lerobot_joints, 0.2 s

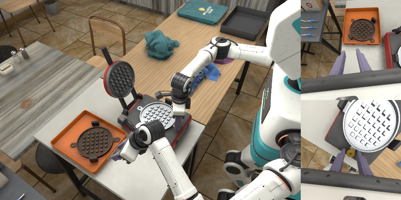R joints 91 1 -86 77 -90 95 -119, 452 58 898, 0 -1 -100, 26 -97 1, 38. L joints 73 56 -54 99 -117 84 35, 608 324 983, 57 -1 -82, -3 -100 0, 37. Torso joints 303. Base. Camera 298 689 1770, 27 -61 -74, -93 -37 -4
{"right_j1.pos": 91.1, "right_j2.pos": 0.8, "right_j3.pos": -85.9, "right_j4.pos": 76.7, "right_j5.pos": -90.0, "right_j6.pos": 94.7, "right_j7.pos": -119.1, "right_grip.pos": 30, "left_j1.pos": 73.0, "left_j2.pos": 55.9, "left_j3.pos": -54.5, "left_j4.pos": 99.4, "left_j5.pos": -117.0, "left_j6.pos": 84.0, "left_j7.pos": 34.6, "left_grip.pos": 29, "t1.pos": 303.0, "forward.pos": 0.0, "left.pos": 0.0, "turn_left.pos": 0.0}

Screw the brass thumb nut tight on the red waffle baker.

{"right_j1.pos": 91.2, "right_j2.pos": 0.9, "right_j3.pos": -86.0, "right_j4.pos": 77.1, "right_j5.pos": -90.1, "right_j6.pos": 94.5, "right_j7.pos": -144.2, "right_grip.pos": 30, "left_j1.pos": 73.0, "left_j2.pos": 55.9, "left_j3.pos": -54.5, "left_j4.pos": 99.4, "left_j5.pos": -117.0, "left_j6.pos": 84.0, "left_j7.pos": 34.6, "left_grip.pos": 29, "t1.pos": 303.0, "forward.pos": -0.1, "left.pos": 0.0, "turn_left.pos": 0.0}
